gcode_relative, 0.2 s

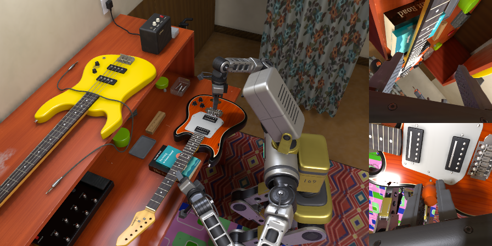R 331 -304 185, 7 25 -97, 10 -97 -24, 17. L 413 116 163, 42 -79 -44, 62 -10 78, 75. Base. Camera 263 916 1368, 12 -67 -73, -99 -15 -3

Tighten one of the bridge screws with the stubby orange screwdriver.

T1 G91 G1 X-11.8 Y-41.1 Z-8.7 A-6.6 B1.5 C3.5 S0.4
T2 G91 G1 X11.5 Y18.3 Z-21.5 A-1.7 B-10.1 C3.8 S74.6
